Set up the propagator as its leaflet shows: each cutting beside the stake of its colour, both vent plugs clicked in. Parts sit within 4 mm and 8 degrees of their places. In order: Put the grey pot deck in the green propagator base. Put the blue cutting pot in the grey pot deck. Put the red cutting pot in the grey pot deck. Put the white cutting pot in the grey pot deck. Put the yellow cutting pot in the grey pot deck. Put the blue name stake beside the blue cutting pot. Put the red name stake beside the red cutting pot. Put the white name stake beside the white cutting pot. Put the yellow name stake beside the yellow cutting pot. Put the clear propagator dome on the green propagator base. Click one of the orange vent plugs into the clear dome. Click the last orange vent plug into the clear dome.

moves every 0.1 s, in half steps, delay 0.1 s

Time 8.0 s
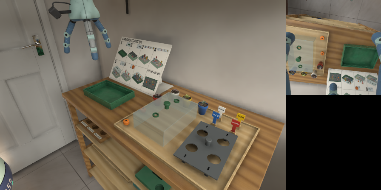C529 R455534389501600500459500591142t500418647i571541647m429541647e384465339

hold
B500500502
B500499506
B500498511
B501497517
B501496523
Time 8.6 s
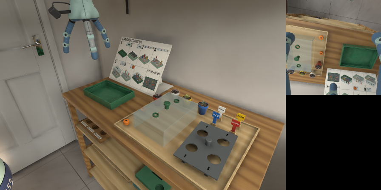C529 R454534390501600500457500590142t500418647i571541647m429541647e384465339

B501495528
B501494533
B502493539
B502492544
B502492549
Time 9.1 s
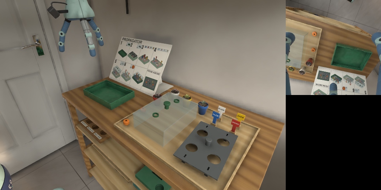C529 R448534398501600500446500584142t500418647i571541647m429541647e385465338

B502491554
B503490558
B503489562
B503489565
B503488570
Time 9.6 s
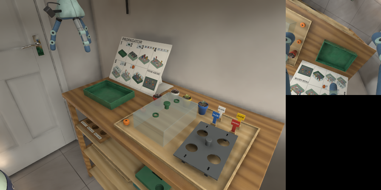C529 R434534410501600500427500568142t500418647i571541647m429541647e387465337

B503488573
B504487576
B504486578
B504486580
B504487580
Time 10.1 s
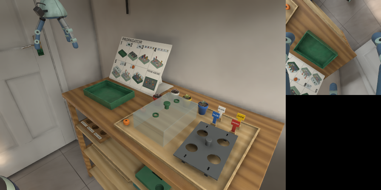C529 R414534420501600500410500544142t500418647i571541647m429541647e391465336

B504486581
B504486583
B504486583
B504486584
B504486583
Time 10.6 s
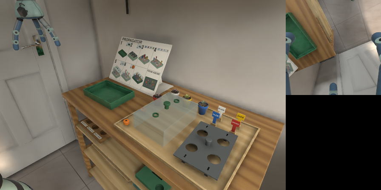C529 R389534423500600500401500513142t500418647i571541647m429541647e394465336

B504486582
B504486584
B504486582
B503486578
B503486578
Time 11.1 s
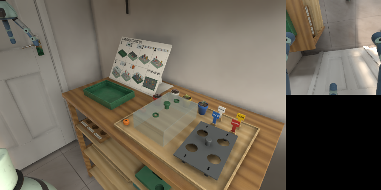C529 R366534418500600501402500482142t500418647i571541647m429541647e397465337

B504487575
B504488573
B503488570
B503489566
B503490560
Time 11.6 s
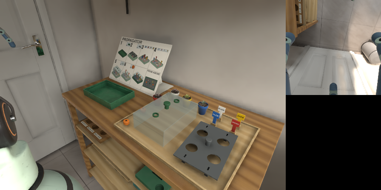C529 R349534409500600501409500458142t500418647i571541647m429541647e399465339

B502490557
B502491553
B502492550
B502492544
B502493539
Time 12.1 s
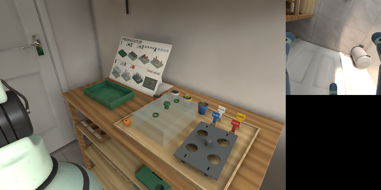C529 R336534398500600501421500439142t500418647i571541647m429541647e401465341

B501494534
B501495527
B501496522
B501497517
B500498511
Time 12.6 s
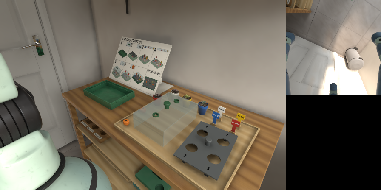C529 R331534393500600501427500431142t500418647i571541647m429541647e402465342

B500499506
hold
hold
R503502501t500501500i499500500m501500500
R524504508500502500500t500512500i490494500m510494500
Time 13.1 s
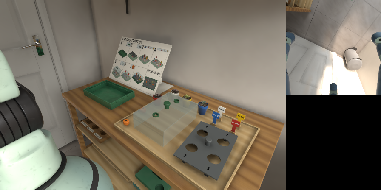C529 R331534392500600500428500430142t500418647i571541647m429541647e402465342

R547508517500504500500
R571514524500508500500t500510499i491495499m509495499
R587520530500510500500t500507499i491495499m509495499
R598520533500512500500t500506500i490495500m510495500
R598520533502512499500t500505500i490494500m510494500
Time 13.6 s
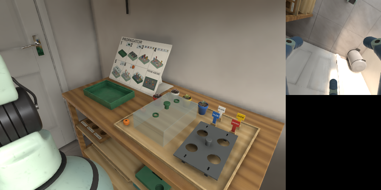C529 R348538398499600500424499435115t500433646i556533646m444533646e408463337

R598520533501512497500t500506500i489494500m511494500
R598520533501514497500t500507500i490494500m510494500
R598520533501516497500t500508500i490494500m510494500
R599520535501516497500t500508500i490494500m510494500
R598520533501514497500t500509500i490494500m510494500
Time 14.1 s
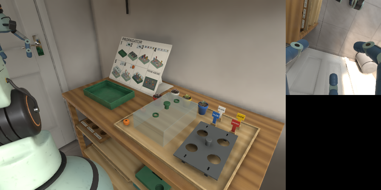C529 R379544408499600500415499447082t500445646i540523647m460523647e411462329

R597522531501514497500t500509500i490494500m510494500
R598522529501516497500t500511500i490494500m510494500
R601522527499518498500t500512500i490494500m510494500
R601522522501518497500t500512500i496497500m504497500
R602522520501518497500t500512500i495497500m505497500
